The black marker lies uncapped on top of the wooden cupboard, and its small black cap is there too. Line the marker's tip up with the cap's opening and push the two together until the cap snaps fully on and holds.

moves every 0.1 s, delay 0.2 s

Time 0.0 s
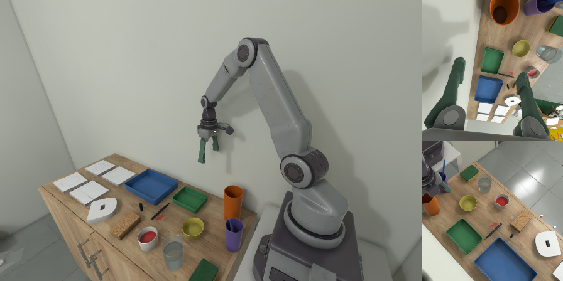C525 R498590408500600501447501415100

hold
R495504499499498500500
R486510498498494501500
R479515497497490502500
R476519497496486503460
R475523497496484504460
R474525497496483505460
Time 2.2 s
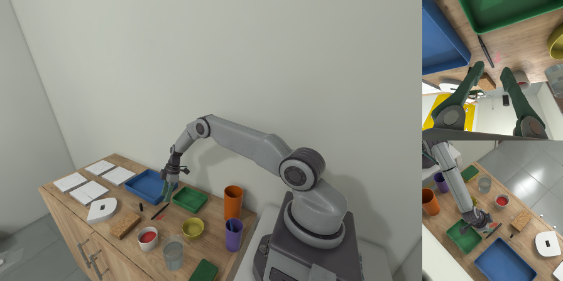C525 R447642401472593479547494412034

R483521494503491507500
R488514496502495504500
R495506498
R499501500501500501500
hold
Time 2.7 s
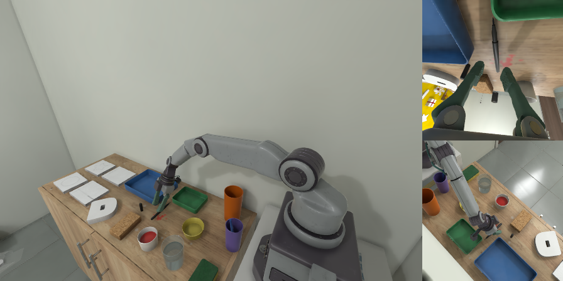C525 R438652399464591478562505421034

hold
R500501500
R501506500
R501512499
R501514499
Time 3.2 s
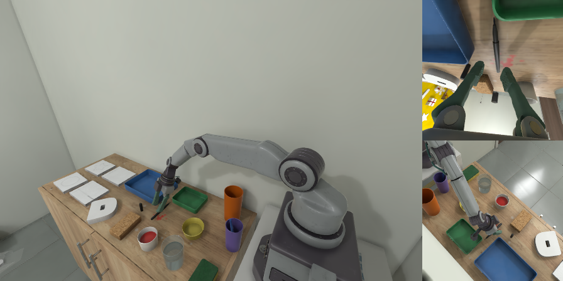C525 R438652399463591479562506422034

R501512499
R500510500
R500508500
hold
R500503500
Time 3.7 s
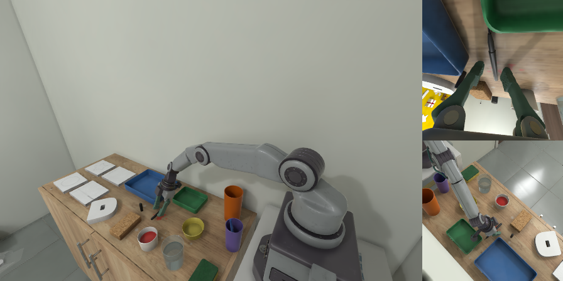C525 R438658398463591478562506421034

hold
hold
R500503500500500500473
hold
hold
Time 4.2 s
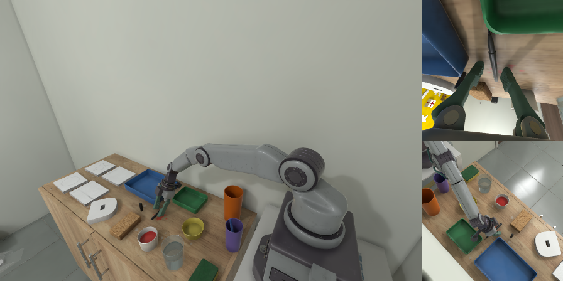C525 R438658398464591478562506421035

hold
hold
hold
R500498500
R500495499501500500500
R498491498503498498500
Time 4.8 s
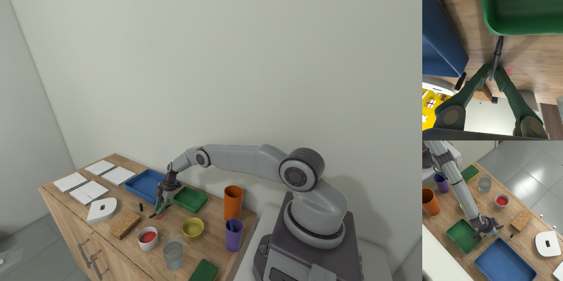C525 R438659399464591478562506421008

R497489497505495495500
R498489499508493492500
R500491501511491490500
R500492503513491490500
R500493504513492490500
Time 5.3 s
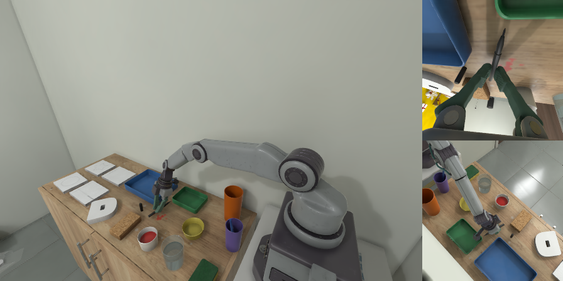C525 R438655398469593481566507425008

R500493504514493490500
R501493505515493489500
R501494504515493490500
R501494504515494490500
R502494504515494491500
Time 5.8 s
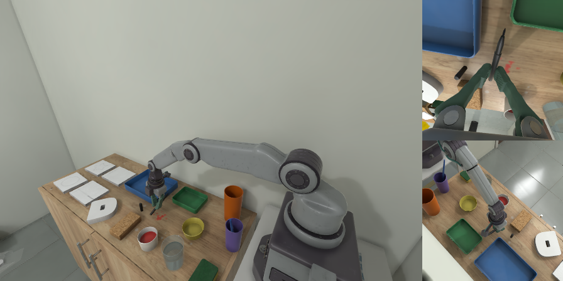C525 R438650400491599504578510439008

R502495505515493491500
R501496504516493491500
R501496504516493492500
R501496503516493493500
R500497503516493493500
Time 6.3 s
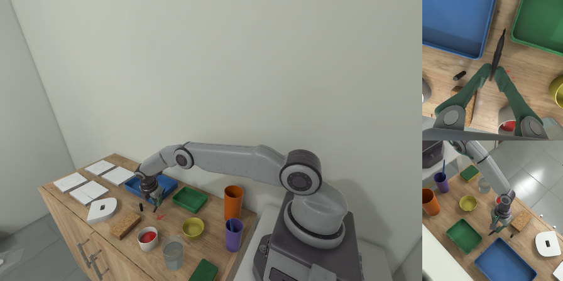C525 R438648402506595532587511452008

R501498503516493493500
R501498503516492493500
R500498502516491494500
R500498502516491494500
R501499502515490495500
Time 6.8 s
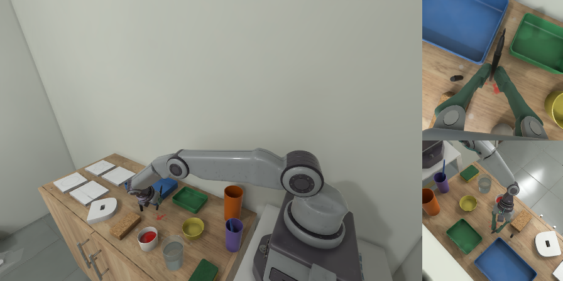C525 R439646404511580559594511467008

R500499502515489495500
R500499502514488495500
R500500501513488495500
R500500501513487496500
R499500501512486496500
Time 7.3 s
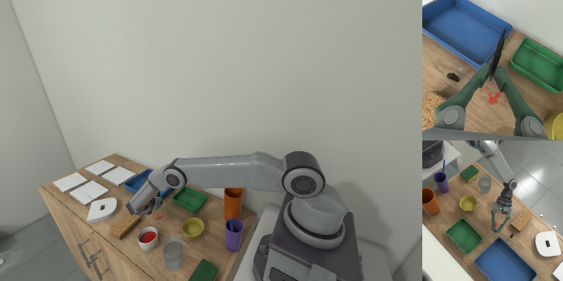C525 R439645405504560580599508489008

R499500501511485496500
R500500501509484497500
R500500502507483498500
R500500502505482499500
R500500502502482500500
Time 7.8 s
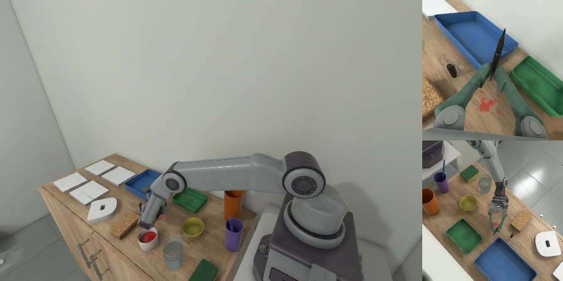C525 R438645405488543589599501513008

R500500501500481501500
R501500502497482503500
R502500501495483504500
R503501500494486504500
R503501499494490503500
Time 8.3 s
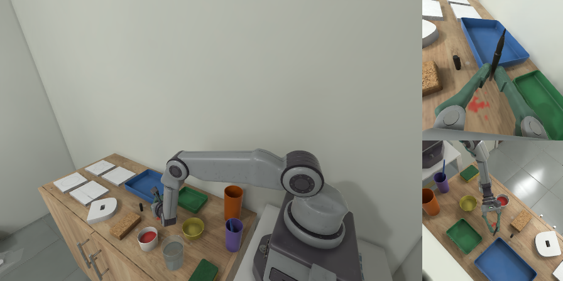C525 R439646406456539581588501547008

R502501499496495502500
hold
hold
R500503501500500499500
R499507501500500498500
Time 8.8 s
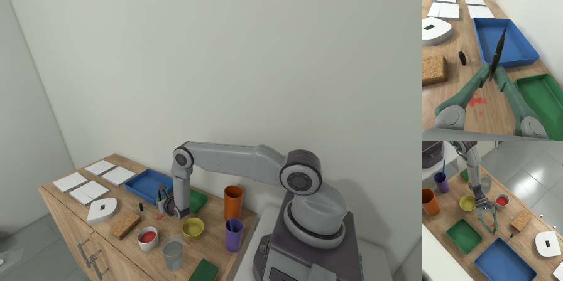C525 R440646405442542570579510560008

R499508501
R500507500
R501507500
R500505500
hold
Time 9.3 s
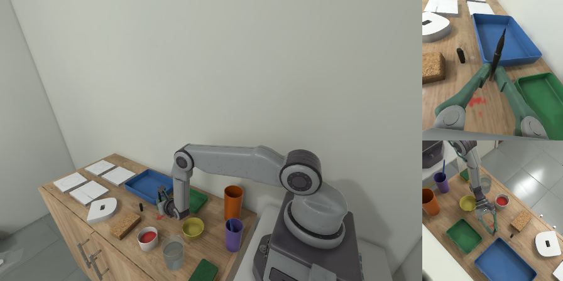C525 R440649406443543570580508560008

hold
hold
R501502499
R501501499499499499519
hold
